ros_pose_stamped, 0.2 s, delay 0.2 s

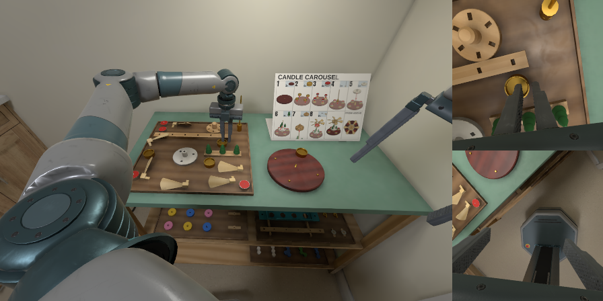R 453 -45 310, -10 25 -96, -20 -95 -22, 128. L 606 463 47, 0 0 -100, 54 -84 0, 17. Base. Head 40 43. Camera 119 55 569, 56 47 -68, 64 -77 0
right_pose: {position: {x: 0.4533, y: -0.0446, z: 0.3102}, orientation: {x: -0.987, y: 0.093, z: 0.063, w: 0.119}}
right_gripper: {position: 0.1280}
left_pose: {position: {x: 0.6057, y: 0.4633, z: 0.0471}, orientation: {x: -0.960, y: -0.279, z: 0.000, w: 0.002}}
left_gripper: {position: 0.0170}
base: {forward: 0.0000, left: 0.0000, turn_left: 0.000}
head: {pan: 0.698, tilt: 0.749}

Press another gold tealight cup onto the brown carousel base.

right_pose: {position: {x: 0.4533, y: -0.0447, z: 0.3102}, orientation: {x: -0.986, y: 0.093, z: 0.063, w: 0.119}}
left_pose: {position: {x: 0.6060, y: 0.4638, z: 0.0291}, orientation: {x: -0.960, y: -0.279, z: 0.001, w: 0.002}}
